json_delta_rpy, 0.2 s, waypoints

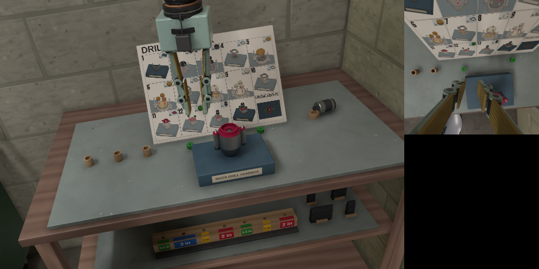R 656 -419 177, -1 0 -100, -23 -97 1, 34. Camera -162 -364 637, 82 -6 -56, -15 -98 -11

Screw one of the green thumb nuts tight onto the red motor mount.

{"arm": {"position": {"x": 19.2, "y": 18.0, "z": -23.2}, "rotation": {"roll": 0.5, "pitch": -0.5, "yaw": 20.0}}}
